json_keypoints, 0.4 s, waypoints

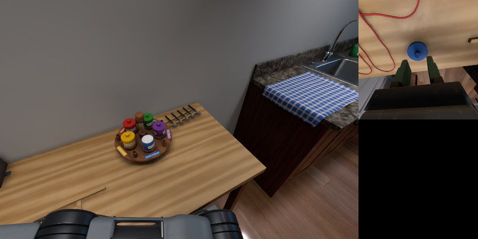R 288 585 77, 0 0 -100, 2 -100 0, 38. Base. Camera 15 128 660, 67 -34 -66, -46 -89 0
{"arm": {"points": [288.7, 585.1, 196.8, 287.8, 614.6, 76.9, 289.0, 556.3, 76.7]}, "base": [0.0, 0.0, 0.000]}

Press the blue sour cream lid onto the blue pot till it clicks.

{"arm": {"points": [287.5, 585.8, 184.5, 287.0, 615.2, 64.5, 288.2, 556.8, 64.4]}, "base": [0.9, 0.0, -0.001]}
